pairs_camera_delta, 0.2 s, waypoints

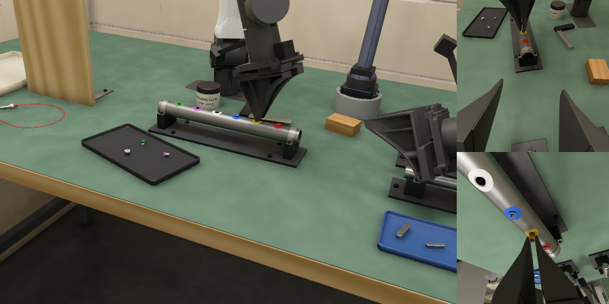R 53 -70 803, 23 95 23, 67 -32 67, 8. L 240 -51 710, -77 13 63, 61 -17 78, 75. Camera 1189, 4 -88 -47

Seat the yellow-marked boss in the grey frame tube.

R: position x=-1 y=+0 z=+1 rotation rx=+0.5 ry=-0.1 rz=+0.4 grip=-3 | L: position x=+0 y=+0 z=+0
